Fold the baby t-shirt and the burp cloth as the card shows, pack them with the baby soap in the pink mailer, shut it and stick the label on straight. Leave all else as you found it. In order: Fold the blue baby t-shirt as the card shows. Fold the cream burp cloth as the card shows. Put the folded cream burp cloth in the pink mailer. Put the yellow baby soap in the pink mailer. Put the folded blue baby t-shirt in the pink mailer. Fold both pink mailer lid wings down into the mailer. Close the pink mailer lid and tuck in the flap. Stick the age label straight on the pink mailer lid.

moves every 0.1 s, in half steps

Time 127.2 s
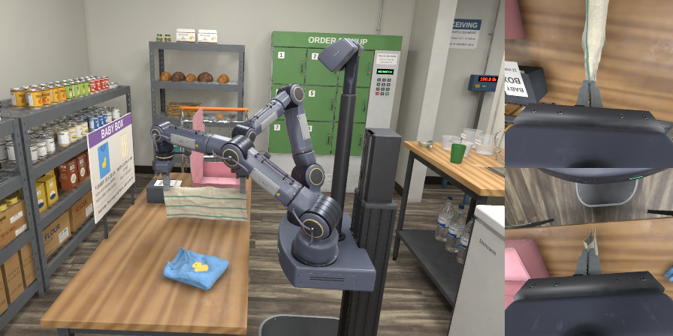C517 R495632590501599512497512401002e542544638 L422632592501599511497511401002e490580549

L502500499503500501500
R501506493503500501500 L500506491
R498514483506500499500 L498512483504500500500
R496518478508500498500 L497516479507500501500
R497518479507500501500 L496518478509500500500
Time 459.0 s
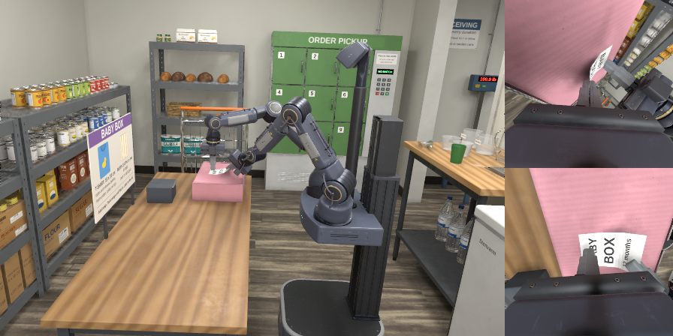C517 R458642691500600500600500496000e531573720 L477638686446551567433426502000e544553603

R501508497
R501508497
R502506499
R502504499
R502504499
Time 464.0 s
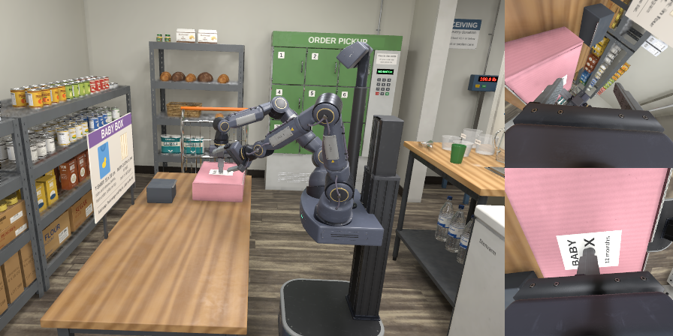C517 R468644690500600500600500496000e537568723 L471616641426540553443420480098e567546573

L488482444503486505500
R503502501 L491482451503488505500
R503492501 L496488469502492504500
R504484500
R520484499 L502498499
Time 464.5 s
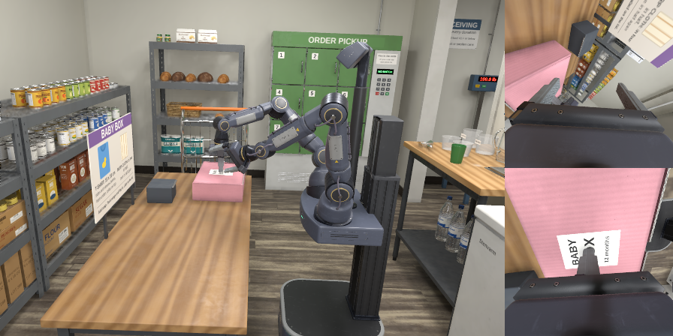C517 R468643690500600500600500496000e537567723 L468612630419535547449419473110e571546571

R538494499
R547498499
R544500498
R528506497
R509512500
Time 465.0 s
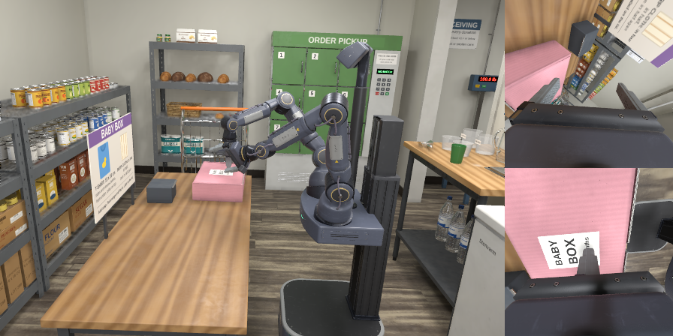C517 R478643689499600500600501496000e544562725 L468612630419536547449419473110e571546571

R503512501
R502508499
R502504499
hold
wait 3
R502490499
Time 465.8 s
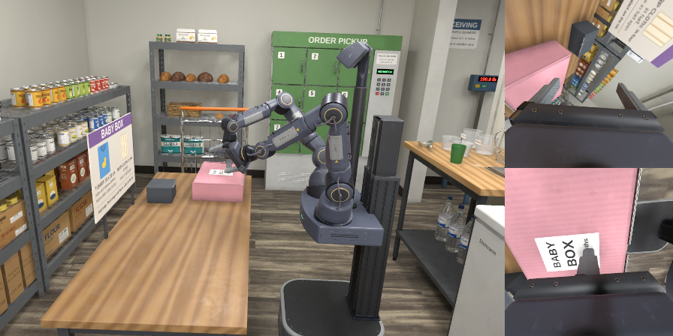C517 R478644689500600500600500496000e544563726 L468612630419536547449419473110e571546571

R499478498500500500540
R488476490501500502540
R479486484502500504540
R477494485499500503540
R480498487498500501540
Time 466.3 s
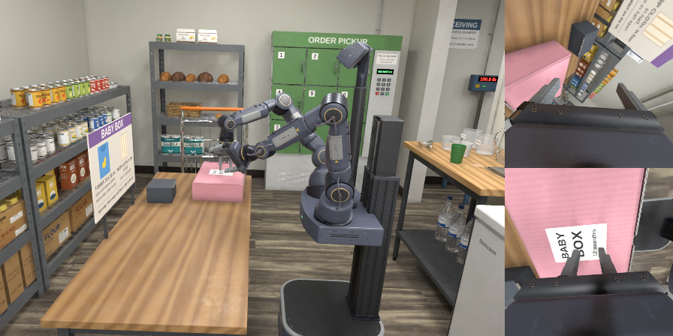C517 R473641686498600500600502496044e542563723 L468612629419536547449419473110e571546571

R481500489500500500540
R480502487500500500527
R480502487
R484502490e481516494
R490504494e486512498
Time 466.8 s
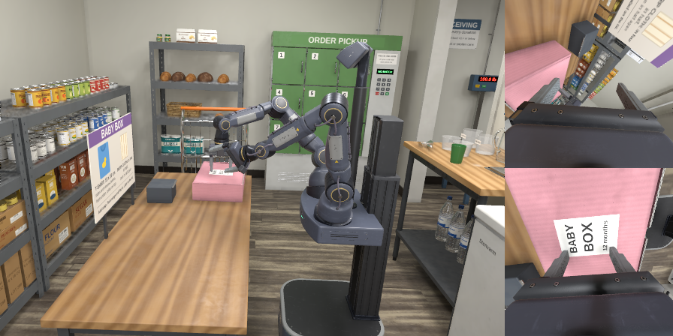C517 R468642683499600500600501496078e537567720 L468612629419536547449419473110e571546571

R497508499e493508499
R502510499501500502500e496504500
R503510501
R503508501
R502510499
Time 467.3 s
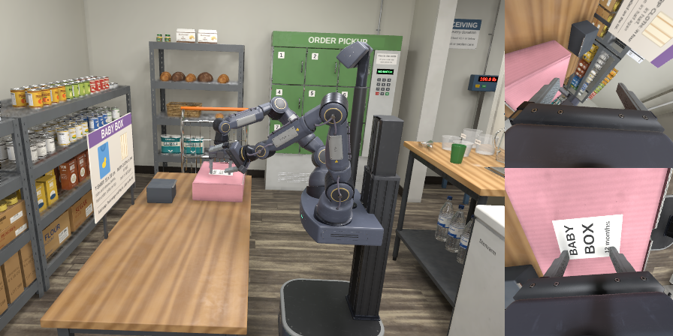C517 R468644683498600500600502496078e536568721 L468612629419536547449419473110e571545571

hold
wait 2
R502502499
R502492499
R502480504
R503480525
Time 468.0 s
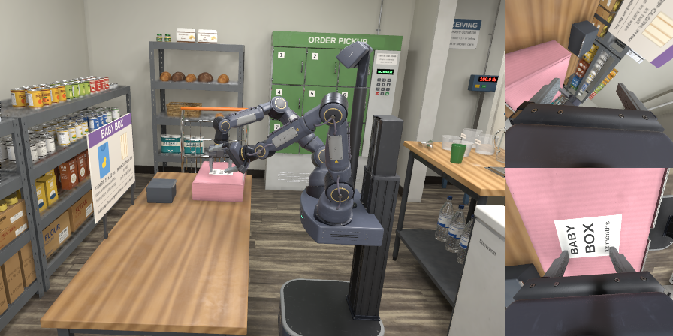C517 R468642684498600500600502496078e536567721 L468612629419536547449419473110e571545571

R503490547
R505498560
R505500555
R504502536
R503508510
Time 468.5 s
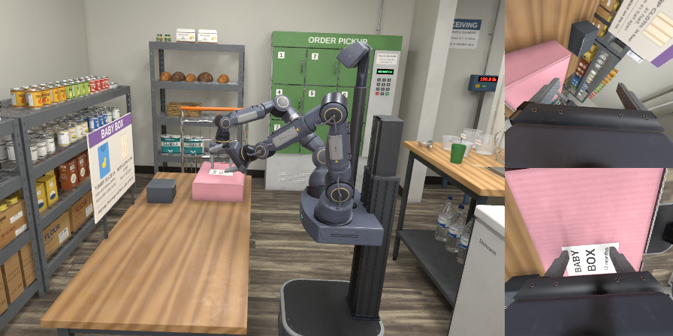C517 R468642696498600500600502496078e540566726 L468612630419536547449419473110e571545571

R502510499
R502510499
R503508501
R502508499
R502506499
hold
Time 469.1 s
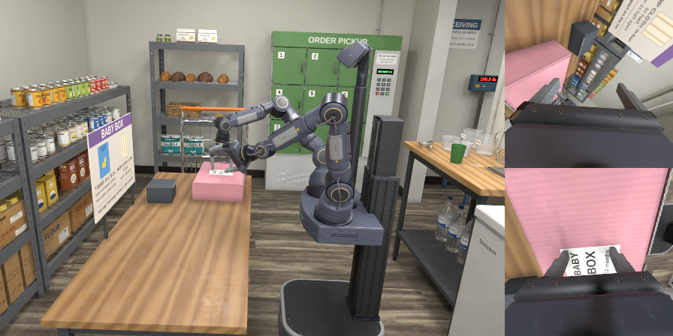C517 R468644696498600500600502496078e539567727 L468612630419536547449419473110e571545571

hold
R502502499
R502492499
R502480499
R502480499
hold
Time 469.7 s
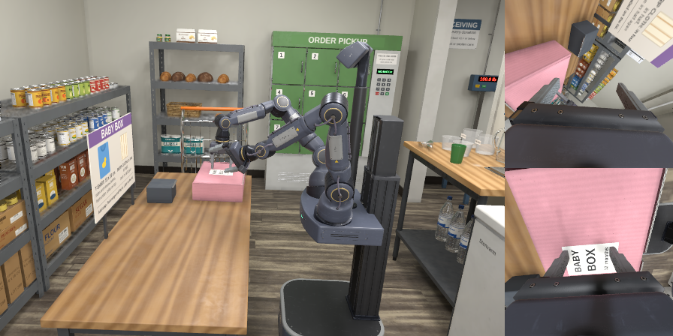C517 R468642696498600500600502496078e540566726 L468612629419536547449419473110e571545571

hold
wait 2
R508476516496500504516
R514454533493500508532
R516444541492500511500
R517448539491500509500
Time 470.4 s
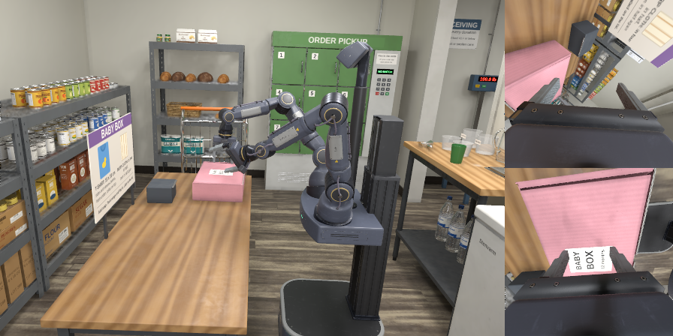C517 R470635701494600497600506496078e547562731 L468612630419536547449419473110e571545571

R523450542493498508500
R530448548495498509500
R534448550495500509500
R531448549495500507500 L502498499
R531448549496500506500
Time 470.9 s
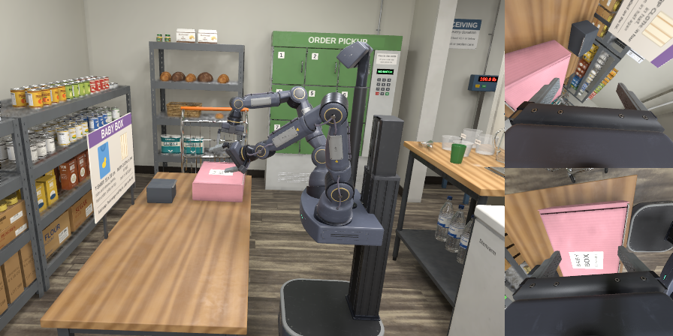C517 R477622713485599491599514496110e563555736 L468612630419536547449419473110e571545571

R532446551497500508500
R534446550495498509500
R531452545496498506500
R518470527497500504500
R506490508
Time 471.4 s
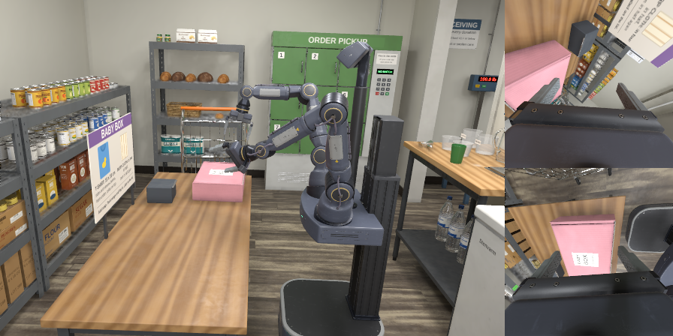C517 R485608727479597487598521496110e575551736 L468612630419536547449419473110e571545571

hold
hold
hold
hold
hold
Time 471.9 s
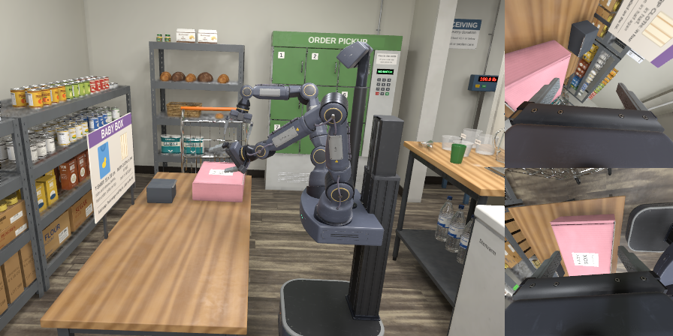C517 R485608727479597487598521496110e575551736 L468612630419536547449419473110e571545571

hold
hold
hold
hold
hold
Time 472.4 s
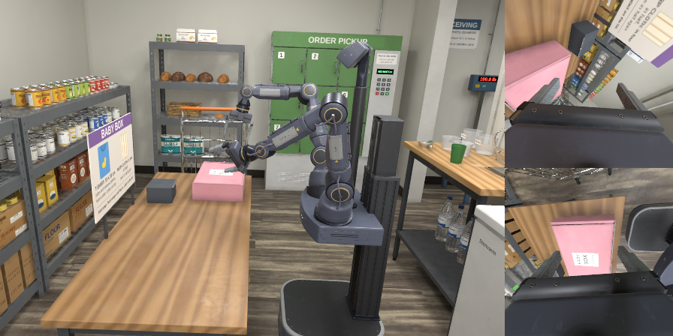C517 R485608727479597487598521496110e575551736 L468612630419536547449419473110e571545571

done
